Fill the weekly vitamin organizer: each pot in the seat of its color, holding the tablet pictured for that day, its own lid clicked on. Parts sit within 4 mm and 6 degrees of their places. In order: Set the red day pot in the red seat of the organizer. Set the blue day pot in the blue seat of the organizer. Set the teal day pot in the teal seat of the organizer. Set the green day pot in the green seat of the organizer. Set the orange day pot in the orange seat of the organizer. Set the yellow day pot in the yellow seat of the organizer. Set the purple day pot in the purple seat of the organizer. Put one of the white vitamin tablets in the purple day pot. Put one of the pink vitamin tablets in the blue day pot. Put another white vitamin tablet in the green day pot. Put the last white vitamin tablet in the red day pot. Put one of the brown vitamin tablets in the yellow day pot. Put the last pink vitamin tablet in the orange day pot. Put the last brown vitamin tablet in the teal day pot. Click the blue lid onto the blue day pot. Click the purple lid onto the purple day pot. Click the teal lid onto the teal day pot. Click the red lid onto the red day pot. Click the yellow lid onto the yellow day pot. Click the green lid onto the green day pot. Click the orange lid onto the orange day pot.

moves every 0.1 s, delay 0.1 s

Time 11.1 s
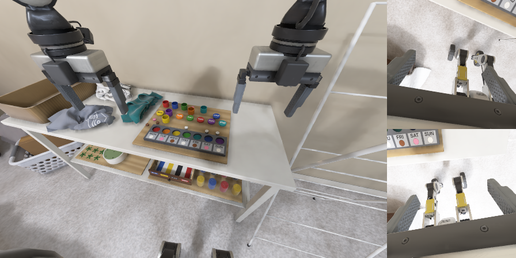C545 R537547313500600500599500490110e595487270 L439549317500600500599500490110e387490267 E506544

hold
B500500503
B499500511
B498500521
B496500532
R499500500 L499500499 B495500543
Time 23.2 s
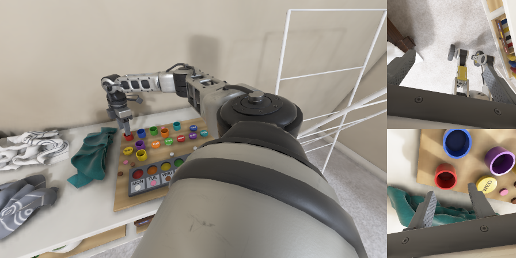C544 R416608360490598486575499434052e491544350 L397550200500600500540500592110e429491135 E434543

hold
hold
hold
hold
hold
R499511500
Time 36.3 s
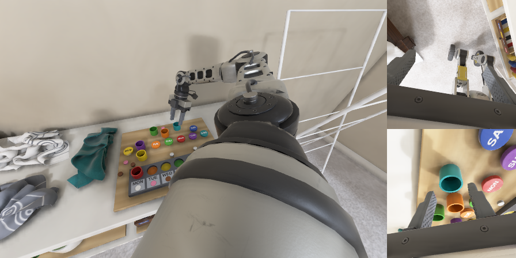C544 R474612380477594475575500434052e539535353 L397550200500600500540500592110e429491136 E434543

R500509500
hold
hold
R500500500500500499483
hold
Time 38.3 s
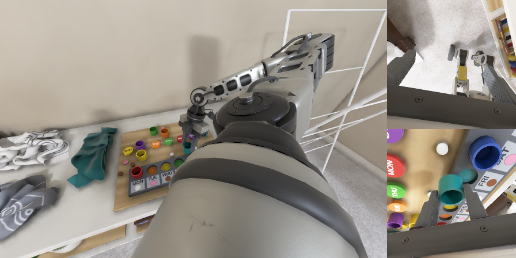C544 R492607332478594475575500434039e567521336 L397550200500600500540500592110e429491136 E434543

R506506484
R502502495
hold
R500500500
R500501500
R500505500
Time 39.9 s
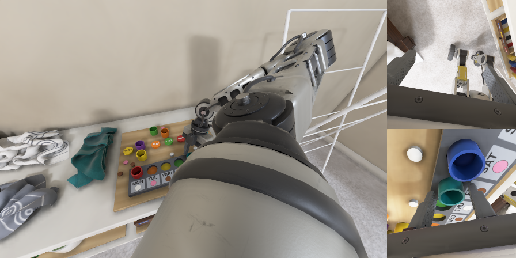C544 R494614328477594474575500433052e566521338 L397550200500600500540500592110e429491135 E434543

R500498500
R500485500
R497473503500501500500e511497489
R483474515500502500500e499506501
R468483528500502500500e483514517
R459491535500503500500e471517526
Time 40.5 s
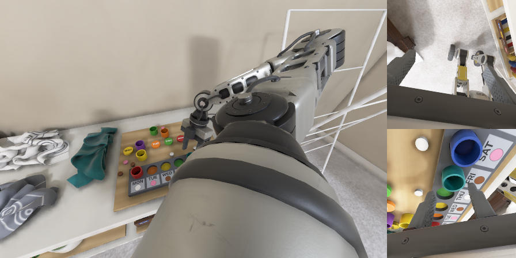C544 R487604335477594475573500432052e565522339 L397550200500600500540500592110e429491136 E434543

R457494537500503500500e468518526
R458496536500503500500
R458499536500503500500
R458503537501503500500
R458505537501503501500
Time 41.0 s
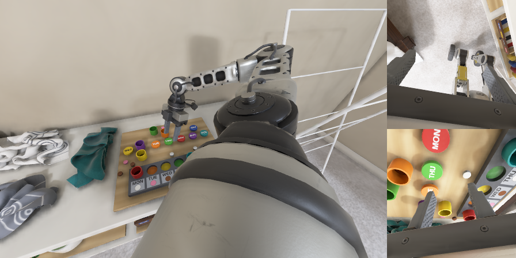C544 R465603354476594476569499428052e546531351 L397550200500600500540500592110e429491135 E434543

R458508536500503501500
R460511535500503500500
R467513530501503500500
R476511522
R487507512501502500500
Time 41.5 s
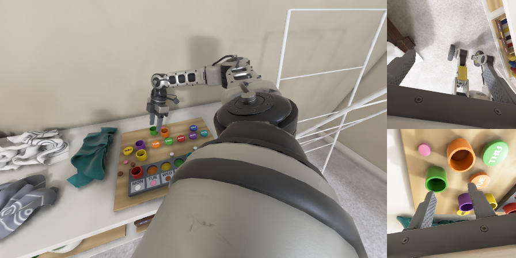C544 R447607369475594477566499425052e525539355 L397550200500600500540500592110e429491135 E434543

R496503504501501500500
hold
hold
hold
hold
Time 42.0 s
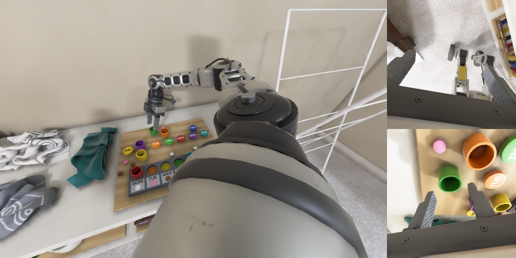C544 R445608371474594478565500424052e524540356 L397550200500600500540500592110e429491135 E434543

R500511501
R500521500
R500519500
R500509500e498499500
hold
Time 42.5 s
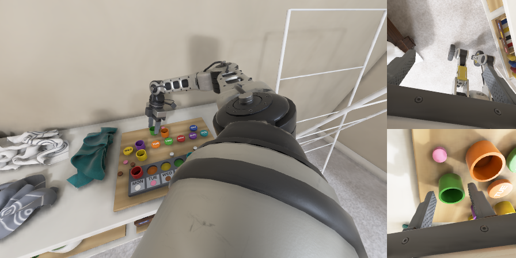C544 R445615371474594478565500424052e522541355 L397550200500600500540500592110e429491135 E434543

hold
hold
R500500500500500500483
hold
hold
hold
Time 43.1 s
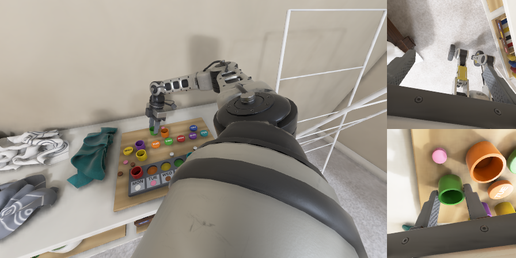C544 R445615371474594478565500424039e522541356 L397550200500600500540500592110e429491135 E434543

R500493499
R502480498500499500495
R507468491
R515463481500498500500
R523467471500497500500
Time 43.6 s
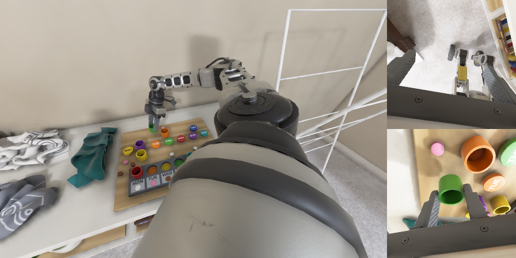C544 R447606368474594478566500425038e529537355 L397550200500600500540500592110e429491135 E434543

R528477463499497500500
R532489458499497499500
R533498457499496499500
R533505457499496500500
R533509457499497500500
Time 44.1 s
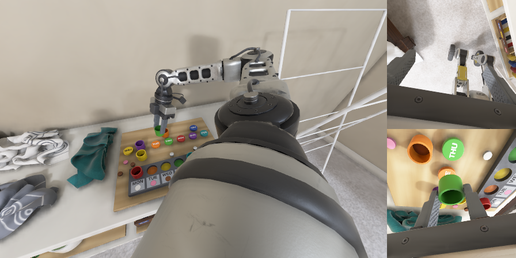C544 R463598348476594477570500429038e547530350 L397550200500600500540500592110e429491135 E434543

R533513457499497500500
R532516458499497500500e525492486
R528518464500497500500
R521519472
R514515482
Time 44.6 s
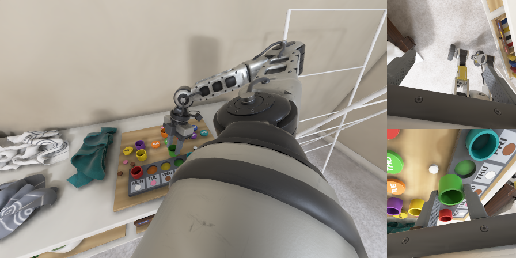C544 R479605327477594475574501433038e558526344 L397549200500600500540500592110e429491136 E434543

R506507492499499500500
hold
hold
R500506501
R500511502
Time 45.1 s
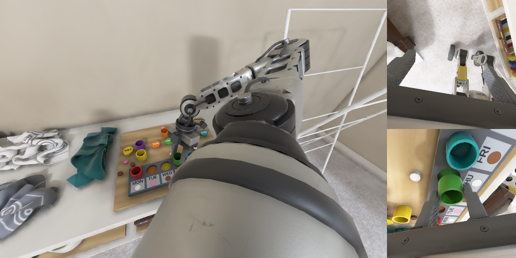C544 R481608324477594474575500433038e558525344 L397549200500600500540500592110e429491135 E434543

R501513501
R500511500501500500500
R500507500
hold
hold
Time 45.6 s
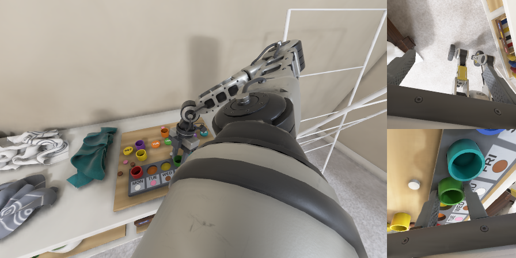C544 R481613324477594475575500433038e556526345 L397550200500600500540500592110e429491136 E434543

R500501501500500500513
hold
hold
hold
R500491500
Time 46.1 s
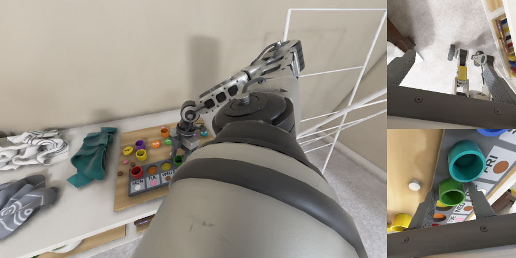C544 R482613324477594475575500433051e556526345 L397550200500600500540500592110e429491135 E434543

R500477500
R495472509501500499500
R487478526501500498500
R480487540501500498500
R477492544502500498500
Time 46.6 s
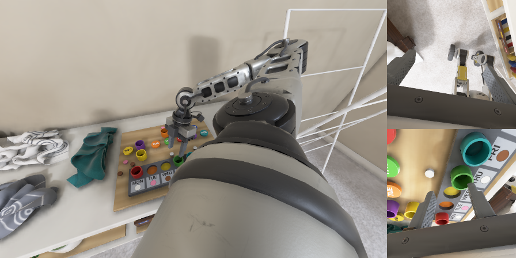C544 R477603334479595476574499433051e556526345 L397550200500600500540500592110e429491135 E434543

R477496544
R478501545502500499500
R479507545502500498500
R479511544502500498500
R480513539502500499500
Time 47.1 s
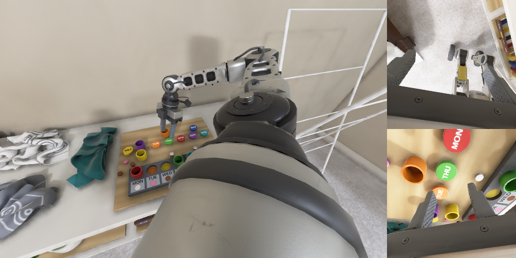C544 R465604357482596479575499433051e542533352 L397549200500600500540500592110e429491135 E434543

R483513533503500499500
R489510522
R496505510
R500501503
hold
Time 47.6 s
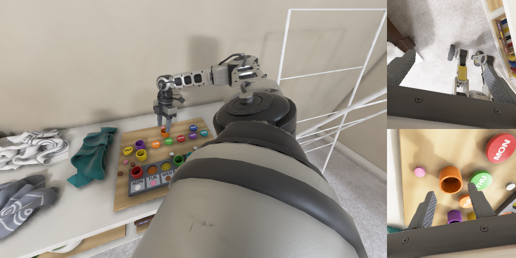C544 R460608367483597481575500433051e535536354 L397549200500600500540500592110e429491135 E434543

hold
R500511499
R500521499
R500519499e494500502
R500509500e496498501
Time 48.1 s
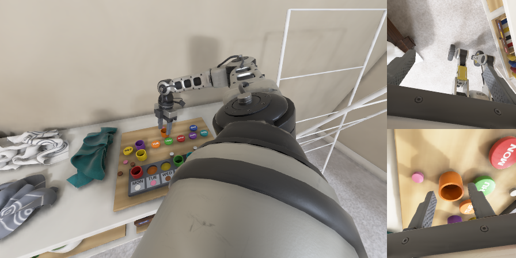C544 R460615367483597481575500433051e533537354 L397550200500600500540500592110e429491135 E434543

hold
hold
hold
R500500500500500500484
hold
hold
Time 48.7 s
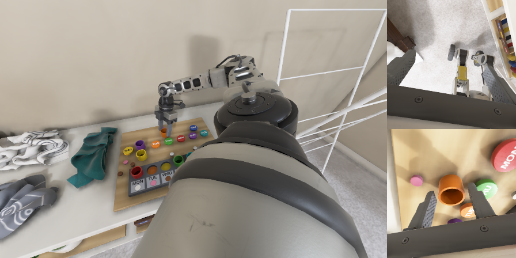C544 R460615367483597481575500433039e533537355 L397550200500600500540500592110e429491135 E434543

hold
R500493498
R499482494500500500495
R498474483
R497474467
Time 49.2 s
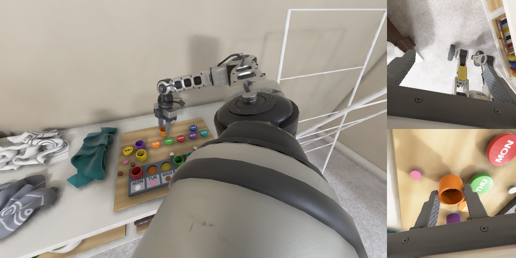C544 R459608362483597481574500433039e535535354 L397550200500600500540500592110e429491135 E434543

R497479455
R496487449
R496495447
R495500447
R495504447
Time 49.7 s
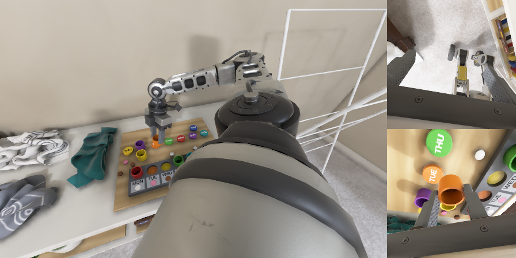C544 R458603338483597482574500433039e537534354 L397550200500600500540500592110e429491135 E434543

R496508448
R497511453
R497513464
R498511477499500500500
R499506490
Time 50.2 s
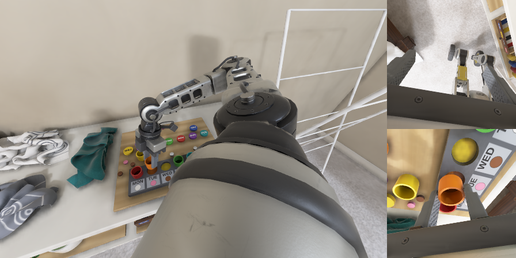C544 R456609316483597481575500433039e530539355 L397550200500600500540500592110e429491135 E434543

hold
hold
R500505501
R500510501
R501513500
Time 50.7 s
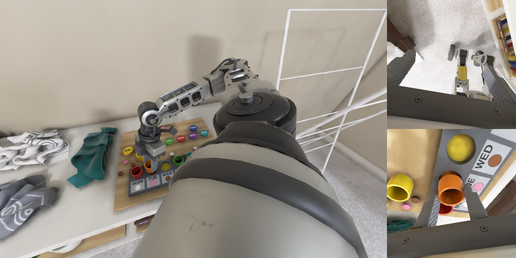C544 R456611316483597481575500433039e529539355 L397550200500600500540500592110e429491135 E434543

R500511500
R500507500
hold
hold
R500501500500500500513
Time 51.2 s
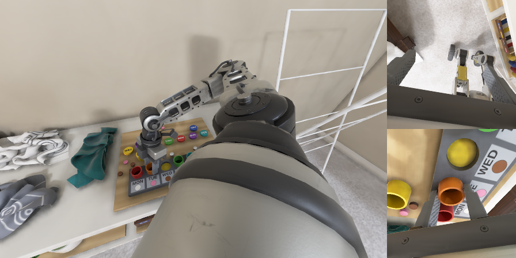C544 R456614316483597481575500433039e528540355 L397550200500600500540500592110e429491135 E434543

hold
R500500500
hold
R500497500
R500485500500498500500
R498473502501497499500
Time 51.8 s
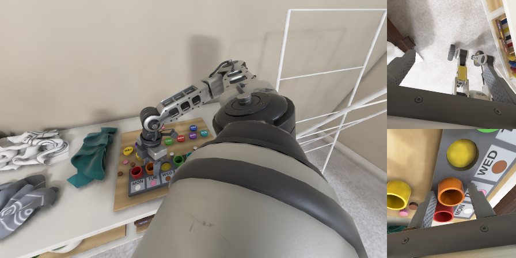C544 R456613316483597481575500434052e529540355 L397550200500600500540500592110e429491135 E434543

R489475512502493498500
R480486523503489498500e483496503
R475499529503488498500e475501502
R475507529503488498500e474506501
R477511526503490498500e475508500
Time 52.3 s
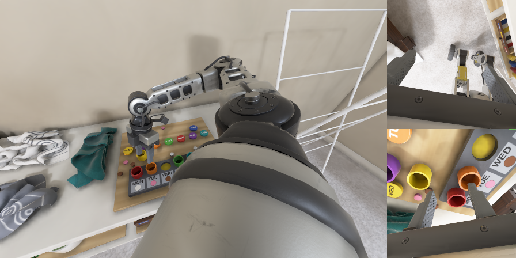C544 R448605325489598483585500447052e520540356 L397550200500600500540500592110e429491135 E434543

R480510522503492499500e480504500
R488506513
R496502504501499500500
hold
hold
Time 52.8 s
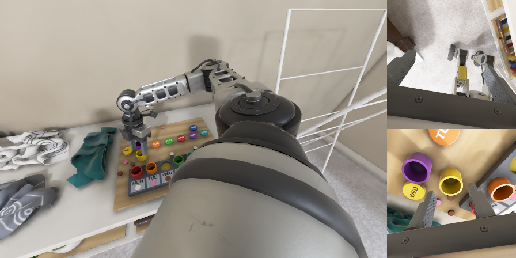C544 R441608333492599485589500455052e514540356 L397549200500600500540500592110e429491135 E434543

R500512500500500500500
R500522500
R500519500
R500508500
hold
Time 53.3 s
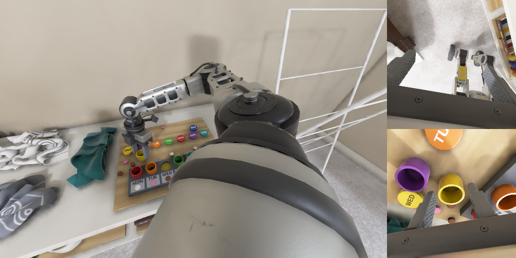C544 R441615333492599485589500455052e513543355 L397549200500600500540500592110e429491135 E434543

hold
R500500500500500500483
hold
hold
hold
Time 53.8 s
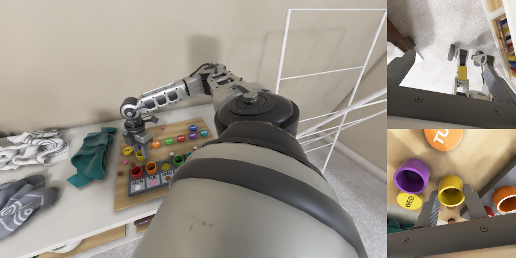C544 R441615333492599485589500455038e513543355 L397549200500600500540500592110e429491135 E434543

R501498500500500500496
R508488497500501500500
R516477493500502500500
R523473489500505500500
R527476487500508500500
R531481486500509500500
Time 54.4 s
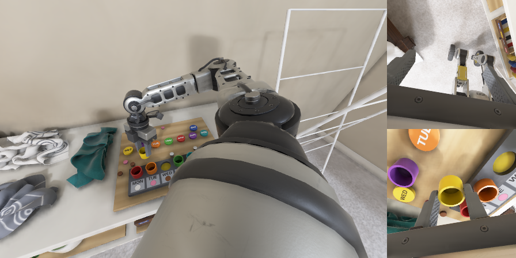C544 R450605329491599486586501449038e523538356 L397550200500600500540500592110e429491135 E434543

R533487485499509499500
R534496484499509499500
R533505484500509500500
R526515488500507500500
R518521492499506500500
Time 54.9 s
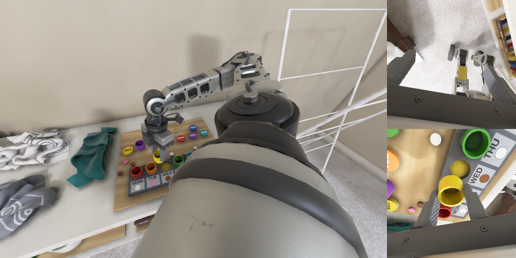C544 R466604321489599487577501436038e538534353 L397549200500600500540500592110e429491136 E434543

R509516496
hold
R500501500
hold
R500501500
R500505500
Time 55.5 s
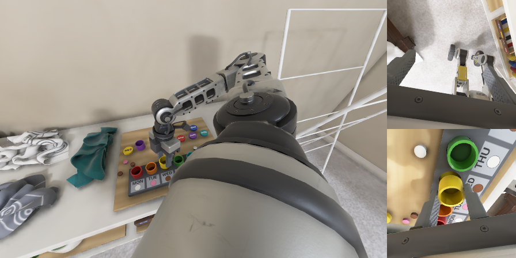C544 R469609320488598487575500434038e540535353 L397549200500600500540500592110e429491135 E434543

R500510500501500500500
R499512500
R500511500
R500507500
hold
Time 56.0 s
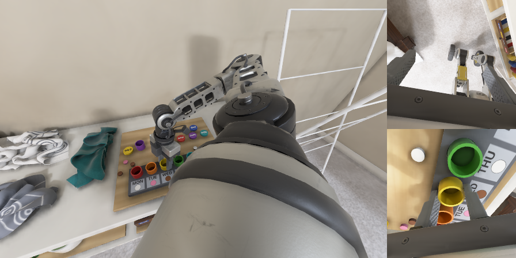C544 R469614320488599488575500434038e538536353 L397549200500600500540500592110e429491136 E434543

hold
R500500500
hold
hold
hold
R500500500500500500513
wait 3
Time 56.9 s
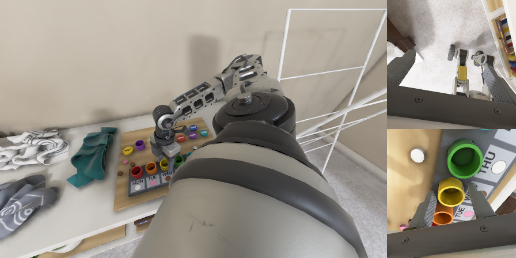C544 R469614320488599488575500434051e538536353 L397549200500600500540500592110e429491135 E434543

R500495500
R500481500
R493473506
R476479519
R461490531
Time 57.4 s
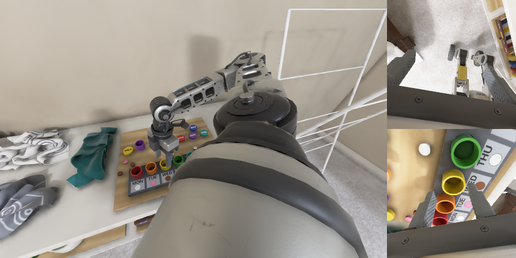C544 R464605324488599488575501434051e537535354 L397549200500600500540500592110e429491136 E434543

R455496535
R455500535
R455504535
R458508533
R467510527e470505500
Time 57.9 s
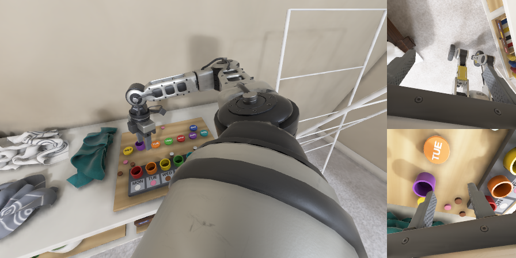C544 R441606342489598487575500434051e518541356 L397549200500600500540500592110e429491135 E434543

R478510518
R489505509
hold
hold
hold
